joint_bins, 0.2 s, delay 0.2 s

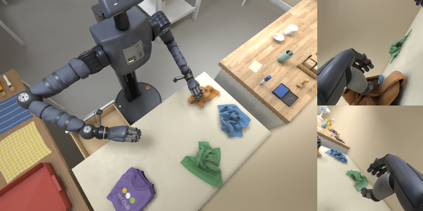R joints -55 86 43 120 -19 22 98, 473 -262 1051, 41 50 -76, 50 58 64, 44, tips 15 17 124, 21 76 125, 4 76 125, -13 77 121, -28 79 109. L joints -21 30 -5 116 -34 4 35, 491 234 873, 85 -4 -53, -43 52 -74, 31, tips 15 -24 124, 21 -70 125, 4 -69 125, -13 -70 122, -28 -72 110. Torso joints 701. Base. Camera 674 -283 1839, -29 25 -92, 63 78 2

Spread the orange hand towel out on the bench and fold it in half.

128 128 128 128 128 128 128 116 128 128 128 128 128 128 128 128 128 128 128 128 128 128 128 128 127 128 127 128 129 128 56 128 124 128 128 132 128 128 132 128 128 133 128 128 132 128 128 128 128 128
